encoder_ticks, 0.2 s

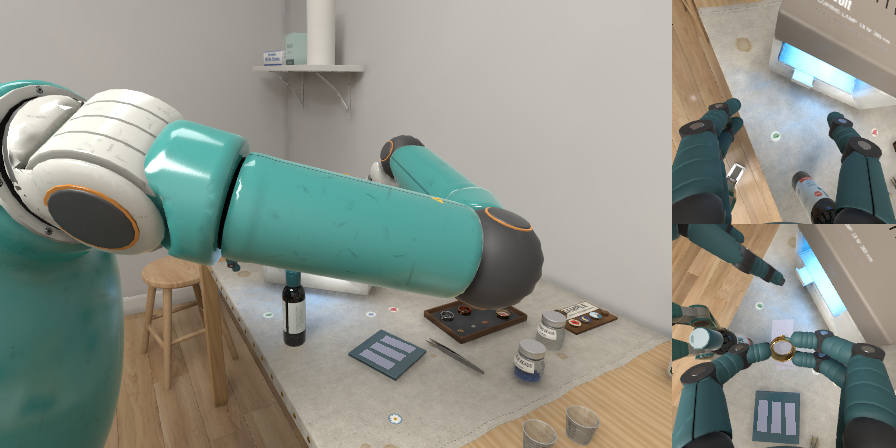R joints 45 71 -23 104 99 -73 47, 482 -249 912, 14 55 -82, 97 -26 -1, 18, tips 0 -21 130, 12 14 130, -12 15 131. L joints 97 14 -79 95 -133 96 37, 473 -100 882, 55 7 -83, 40 -90 19, 99, tips 0 60 150, 12 -56 151, -12 -56 151. Torso joints 453. Base. Camera -203 -515 1226, 88 34 -33, 36 -93 1
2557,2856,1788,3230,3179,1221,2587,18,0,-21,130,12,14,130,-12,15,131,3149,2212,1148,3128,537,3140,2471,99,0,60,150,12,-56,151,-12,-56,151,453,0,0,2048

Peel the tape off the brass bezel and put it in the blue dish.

2557,2856,1788,3230,3179,1221,2587,3,0,-15,128,12,8,127,-12,8,128,3149,2212,1148,3128,537,3140,2471,126,0,74,146,12,-74,147,-12,-74,147,453,0,0,2048
